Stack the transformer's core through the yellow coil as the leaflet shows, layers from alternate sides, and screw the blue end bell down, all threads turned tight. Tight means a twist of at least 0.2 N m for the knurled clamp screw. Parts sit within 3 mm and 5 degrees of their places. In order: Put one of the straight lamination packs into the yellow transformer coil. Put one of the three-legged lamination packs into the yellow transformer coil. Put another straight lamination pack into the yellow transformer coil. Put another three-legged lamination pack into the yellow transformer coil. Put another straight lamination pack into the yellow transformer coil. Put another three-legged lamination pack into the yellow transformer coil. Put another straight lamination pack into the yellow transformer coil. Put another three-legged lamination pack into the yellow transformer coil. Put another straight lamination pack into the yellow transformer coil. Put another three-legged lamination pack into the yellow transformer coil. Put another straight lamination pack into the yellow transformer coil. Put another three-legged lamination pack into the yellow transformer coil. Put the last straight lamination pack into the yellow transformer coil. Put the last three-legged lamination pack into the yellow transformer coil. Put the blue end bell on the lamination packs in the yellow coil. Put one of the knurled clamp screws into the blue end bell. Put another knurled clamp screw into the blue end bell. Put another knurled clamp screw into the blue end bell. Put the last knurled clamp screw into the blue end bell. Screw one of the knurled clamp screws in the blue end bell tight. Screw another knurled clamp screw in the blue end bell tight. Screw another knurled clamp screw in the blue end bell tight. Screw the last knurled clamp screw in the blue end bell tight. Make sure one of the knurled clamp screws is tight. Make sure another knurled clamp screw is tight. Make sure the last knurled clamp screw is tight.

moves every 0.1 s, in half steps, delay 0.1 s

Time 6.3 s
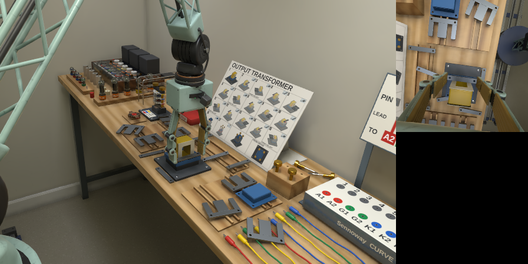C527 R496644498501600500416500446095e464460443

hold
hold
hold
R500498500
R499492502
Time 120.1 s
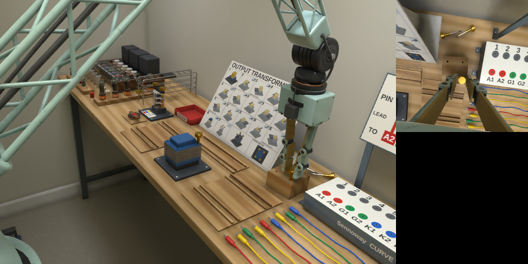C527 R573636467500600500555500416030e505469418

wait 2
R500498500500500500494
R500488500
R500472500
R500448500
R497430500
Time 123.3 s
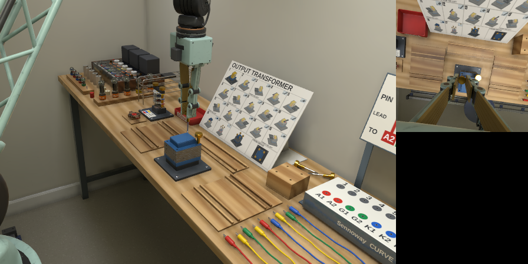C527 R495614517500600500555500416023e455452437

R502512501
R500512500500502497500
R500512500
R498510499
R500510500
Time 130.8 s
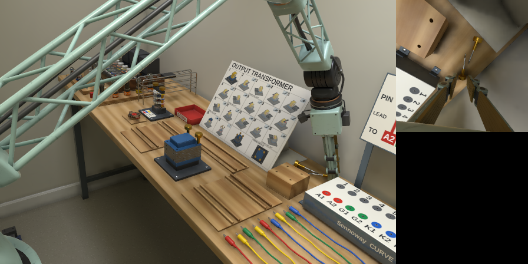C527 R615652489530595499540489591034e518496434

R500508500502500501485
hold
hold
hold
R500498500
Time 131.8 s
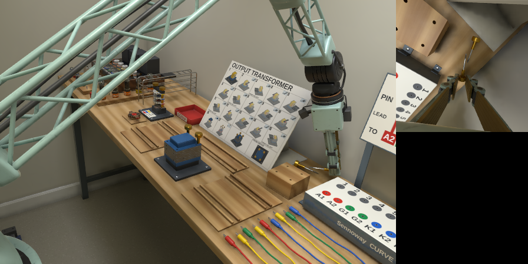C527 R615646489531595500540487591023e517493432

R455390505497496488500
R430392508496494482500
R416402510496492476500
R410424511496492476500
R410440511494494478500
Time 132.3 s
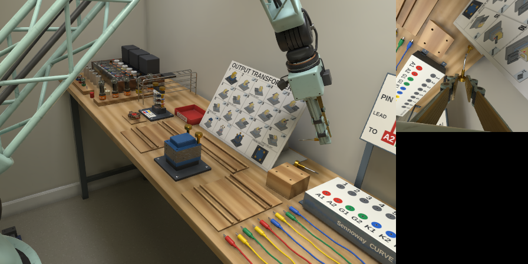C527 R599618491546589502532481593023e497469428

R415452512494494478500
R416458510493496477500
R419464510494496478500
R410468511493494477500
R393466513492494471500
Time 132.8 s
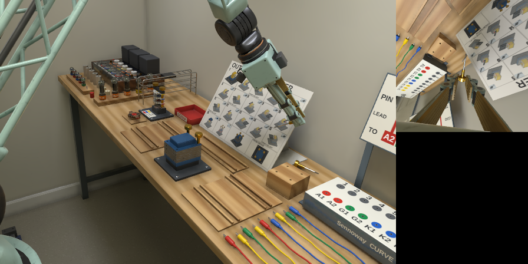C527 R578607494563578503523478595023e474455428

R381466516490494467500
R378472516490494464500
R379478515490494464500
R379484515490496464500
R382490514489498466500
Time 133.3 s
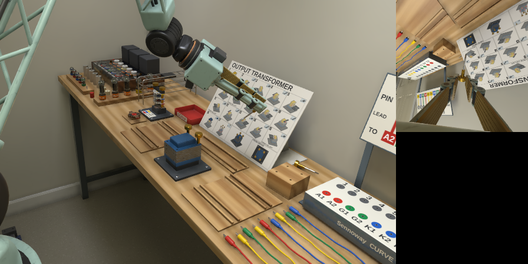C527 R547599497583556505508479597023e451451437

R384494515487498465500
R382498514488498463500
R379504515488500463500
R376510515490500461500
R372518514488502460500
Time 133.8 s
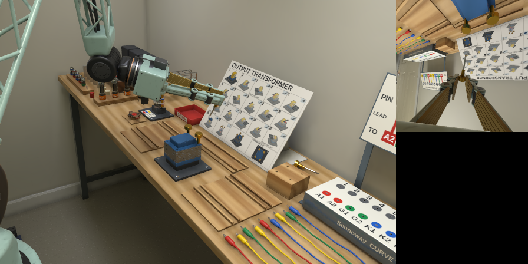C527 R512597501597525506497487599023e428461457

R372526514487502459500
R382538514488502460500
R393548513490502464500
R414558509492504471500
R438568505493504479500
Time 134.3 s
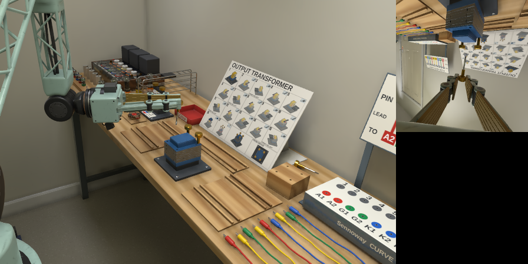C527 R481605505600494506494498600023e400490483

R466568501496502489500
R486552499
R497532498498500499500
hold
hold
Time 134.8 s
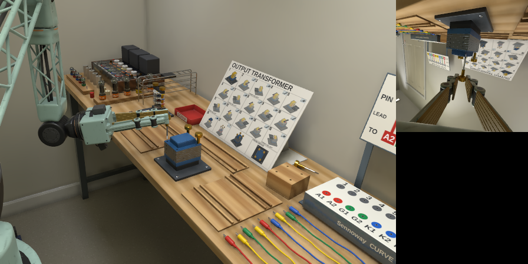C527 R474618506599485505495500600023e391512494

hold
hold
R501502498499502502500
R501506498499500504500
R503508500
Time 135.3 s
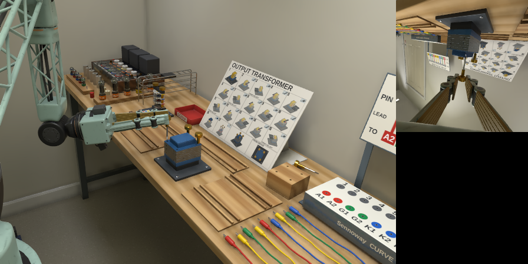C527 R474618506599486505495501600023e391512494

R503510500
R500512500
R498512499
R500510500
R502512501
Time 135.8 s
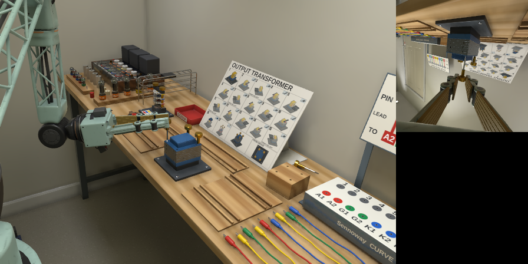C527 R474621505599487505495501600023e391513495

R500512500
R500512500
R500510500
R500510500
R500512500
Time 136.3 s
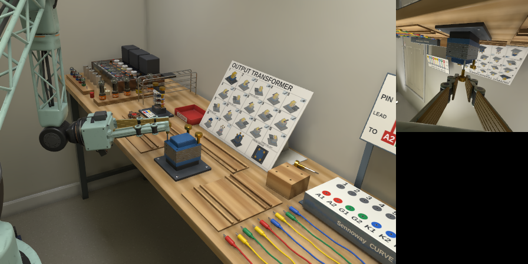C527 R474624505599487505495501600023e391516496

R500512500
R500512500
R500512500
R500512500
R500510500
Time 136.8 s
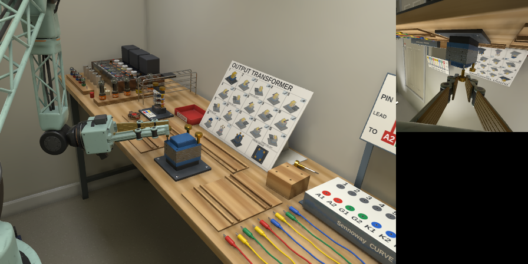C527 R474628506599487505495501600023e391520497

R500510500
R500512500
R500512500
R500512500
R500508500
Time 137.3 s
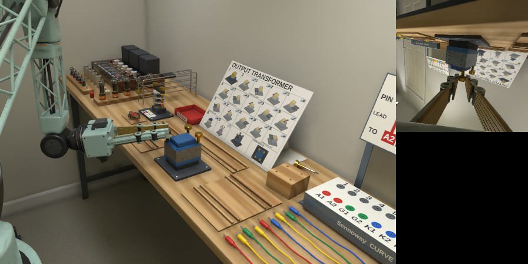C527 R474631506599487505495501600023e391523499

hold
R500500500
hold
hold
hold
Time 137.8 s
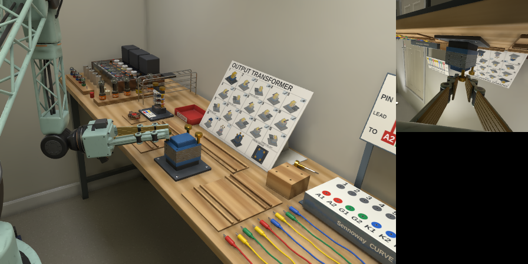C527 R474631506599488505495501600023e391523499

hold
hold
R498500499500500500510
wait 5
R497496500
R487488500
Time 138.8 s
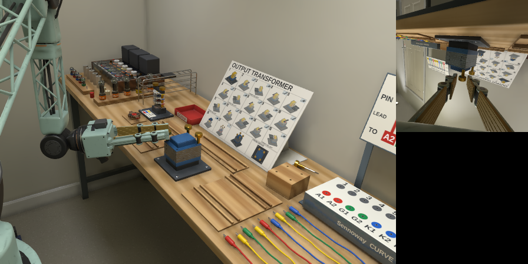C527 R474631506599487506495501600034e391523499

R476470499
R468444498
R474420497506500505500
R491404495517500508500
R509400495526498513500
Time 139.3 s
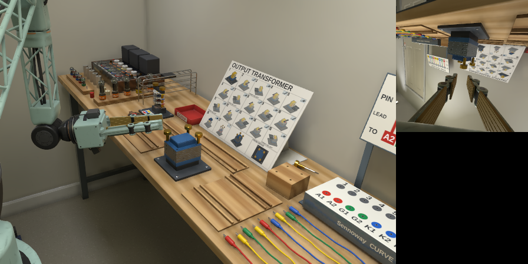C527 R468620505599489506494499600034e386511493

R532412495539498518500
R550426491550498521497
R565440492559498526500
R571452490565500531500
R580462489568502536500
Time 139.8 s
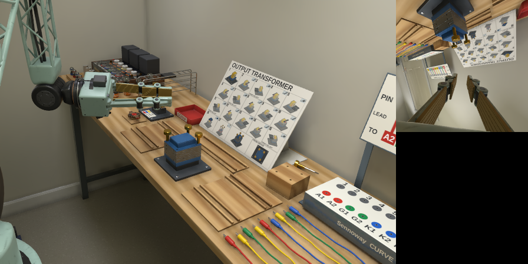C527 R478598504600504507495460592032e396479474

R584470490570504537500
R584474490572508538500
R584480490570512540500
R585484488569516542500
R585488488569520542500
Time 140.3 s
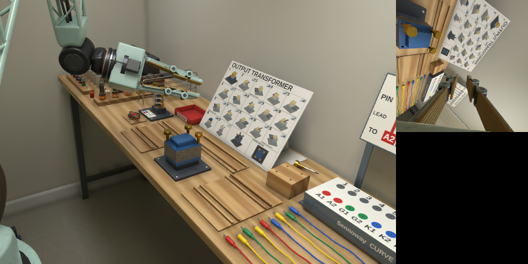C527 R500590501594531512522415548031e417453449

R585490488566524542500
R586494491565526543500
R586496491562530544500
R587498490561532545500
R586500491558536546500
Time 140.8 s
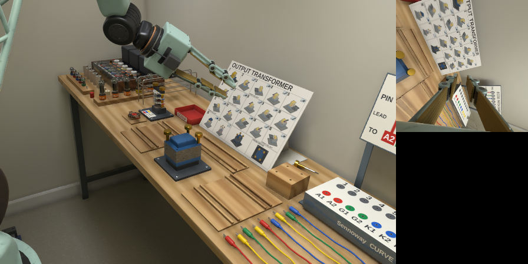C527 R523588498581556517558420484031e435440426

R585500488557540544500
R583504491552540544500
R576506491545538540500
R569506493539536538500
R555506495532530530500
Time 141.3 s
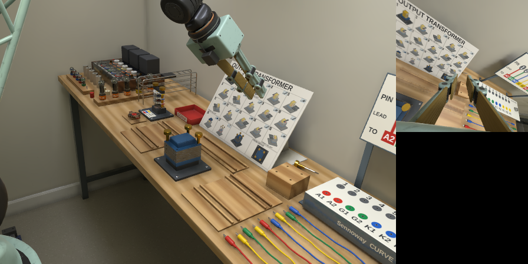C527 R545588495562575522564467431031e450436411

R545504495523524523500
R537504496518520519500
R537506498516520518500
R534506496515520517500
R532504498515518517500
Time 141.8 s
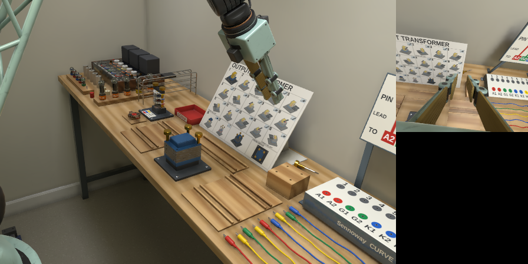C527 R557590494549583526549498413031e461438407

R531504496514518518500
R532506495514520518500
R531508496514522518500
R537510496515524520500
R542514495514528524500
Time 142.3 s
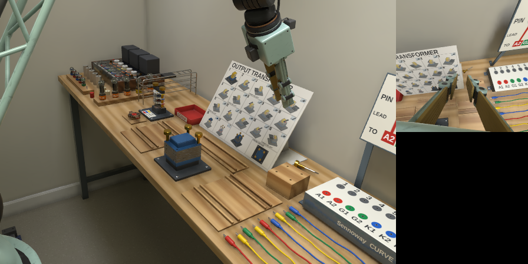C527 R566592493540587528531516406031e469441406

R545516495515530527500
R554522496518536532500
R569532493521548542500
R581554495520556549500
R582576496517556549500
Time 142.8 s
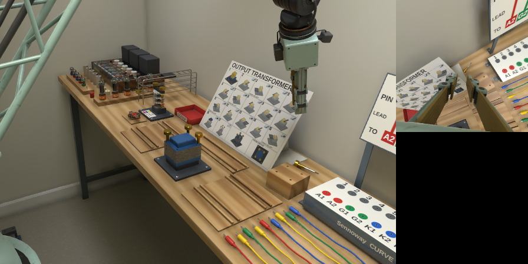C527 R577595492526592531498532405031e485449407

R566596501513548541500
R544616509511534529500
R517626521506520515500
R495624532505510504500
R482610539
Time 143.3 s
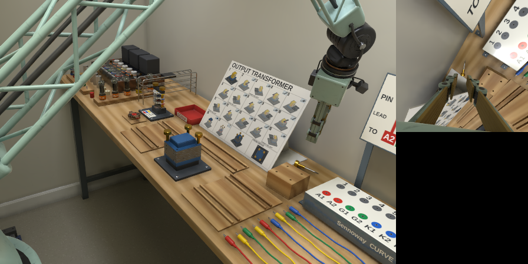C527 R594619493503594534448531420031e512473413

R478592541501500496500
R480568535
R487546523
R491524511
R498510506
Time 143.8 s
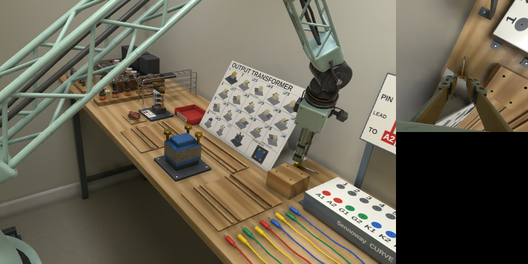C527 R590645503504594535446531422031e517485423

R499502502
hold
hold
R499508504499498502500
R497516510
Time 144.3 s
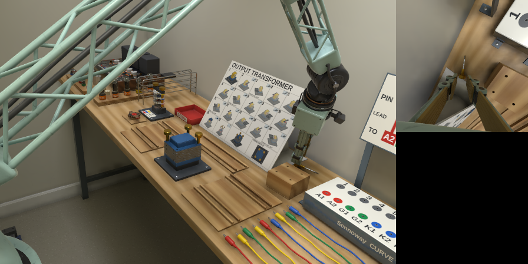C527 R590646504504594535446532422031e517485424

R493526515500498503500
R492528517
R495524513
R495516509
R496506505
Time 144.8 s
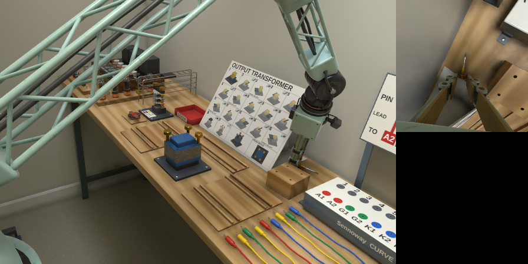C527 R588651507502594535446530421031e518490427

R498506503500500500488
hold
hold
hold
R501498498
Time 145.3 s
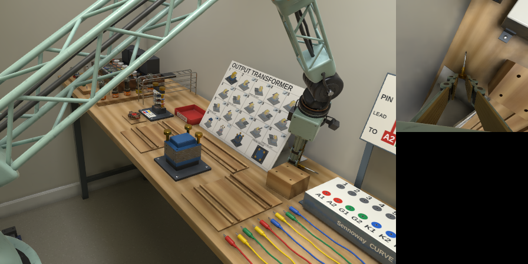C527 R588653508502594535447531421024e518491428

R504488495
R507476488
R513456477
R517436465
R516414454502500501500
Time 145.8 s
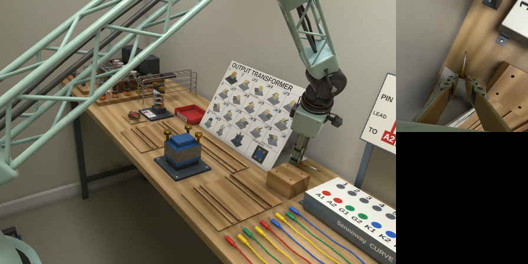C527 R589648505503594535447531421023e518487425

R510398449506502505500
R488392450511506511500
R466390453516508515500
R441396461524510519500
R423404468528510522500
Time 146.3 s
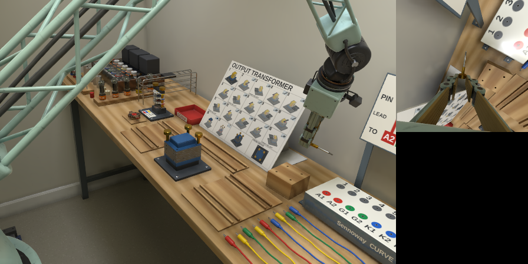C527 R588622493500590543441535427023e511469409

R407416476532510528500
R395426481534510532500
R387436488536510536500
R381446493537508537500
R378456496537506537500
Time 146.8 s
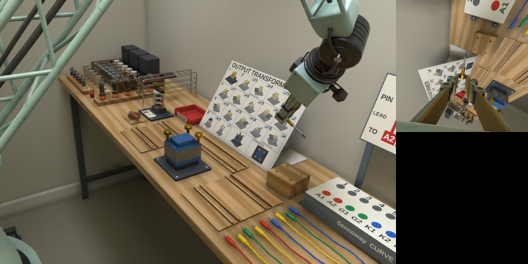C527 R564600486490574567425539446023e500452393

R376462499537506537500
R372474501538504540500
R371484503538502540500
R372494504536500541500
R373504507536498541500
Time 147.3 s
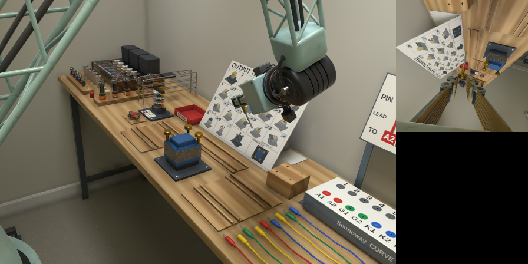C527 R534592485480547586412530463023e498450388

R380518507534496537500
R388530506531496535500
R405542507528494529500
R424552506523494523500
R437560506518492519500
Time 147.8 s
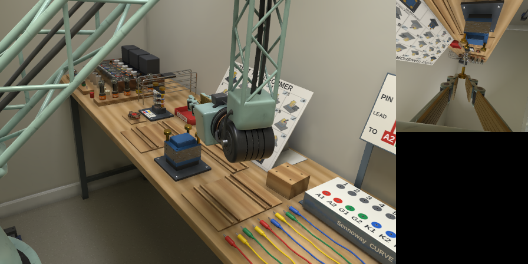C527 R503595486473514595405510472023e515469401

R449566503513494515500
R463572504509496512500
R482560501505498507500
R492544501
R496522499
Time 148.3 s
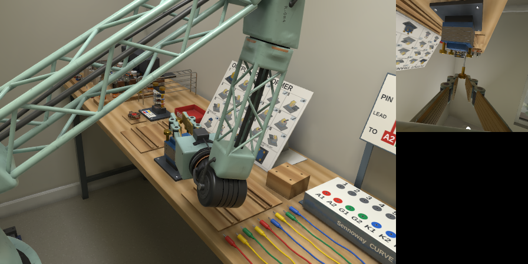C527 R489611487470497595405500470023e532499416

hold
hold
hold
hold
R500504503
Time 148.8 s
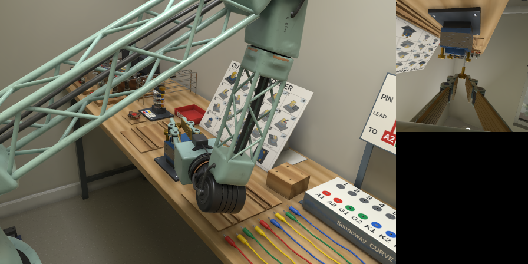C527 R489616487470498595405500470023e533501417

R502506504500498500500
R502508504
R500510500
R500512500
R500512500
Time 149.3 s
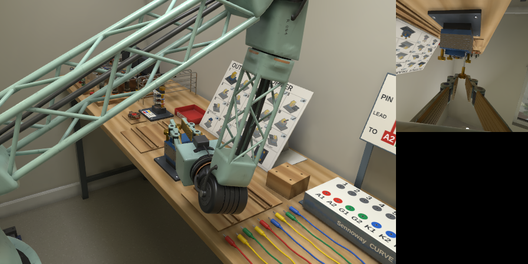C527 R489617488469498595405500469023e534503418

R500512500
R500512500
R500512500
R500512500
R500510500
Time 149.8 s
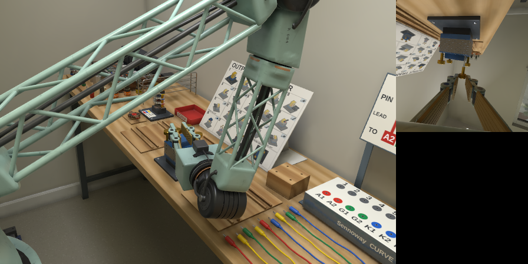C527 R489620488469497595405500469023e536507419

R500510500
R498512499
R498512499
R500512500
R500512500
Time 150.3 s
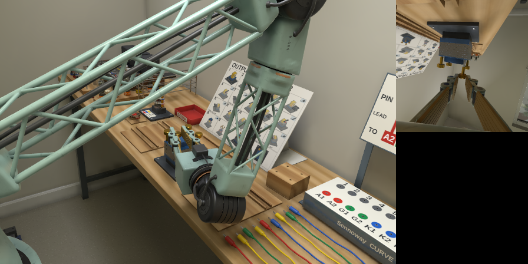C527 R489624488469497595405500469023e537510420

R500512500
R500510500
R500510500
R500512500
R500512500
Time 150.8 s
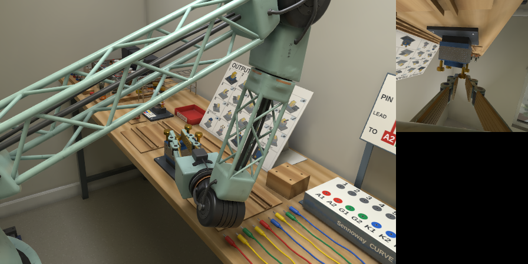C527 R489627488469497595405501469023e538514420

R500512500
hold
R498500499
hold
hold
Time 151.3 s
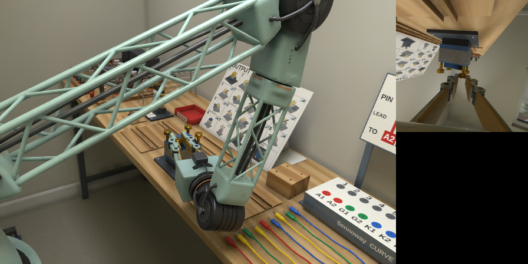C527 R489628488469497595405500469023e539516421

hold
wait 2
R500500500
hold
R500500500500500500500
hold
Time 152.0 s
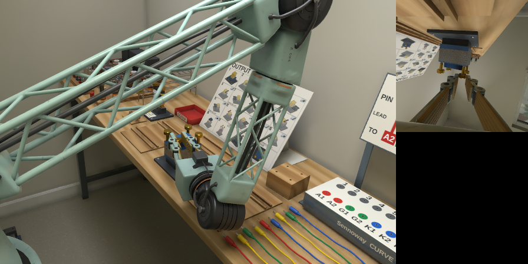C527 R489628488469497595405500469023e539515421

R500500500500500500510
hold
hold
hold
R500500500498500499500
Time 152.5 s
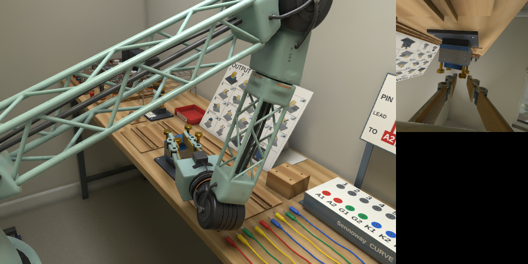C527 R489628488469497595405500469034e539516421

R497498500495500493500
R496498502488500486500
R495498503478498473500
R495496503473496463500
R495494503470494461500
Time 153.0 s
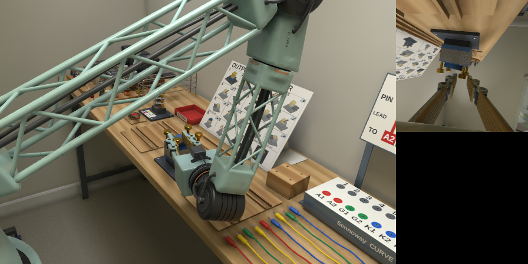C527 R489628488469505595405506469034e534505419

R498498503467494461500
R496498505467492461500
R496498505464488462500
R498500506462486460500
R496498505461484459500
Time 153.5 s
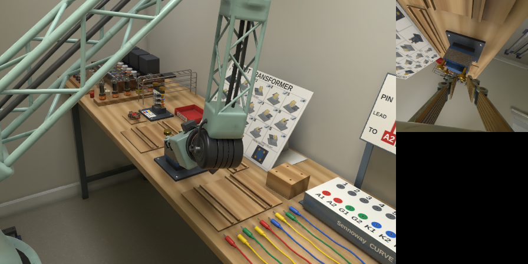C527 R488628489471539587414529459034e511473416

R496500505458480457500
R496500505453476456500
R499498504455476460500
R499498504462480468500
R500500503470482474500
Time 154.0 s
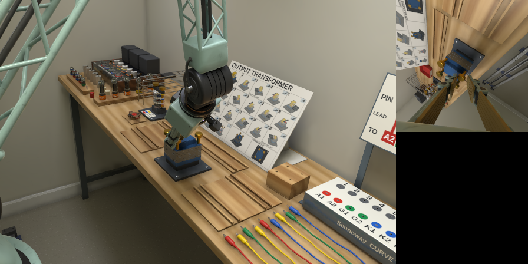C527 R487628490479578559440537429034e479449415

R499500504472482478500
R499500504476484481500
R499502504480486484500
R499502502481488488500
R500502503483488489500
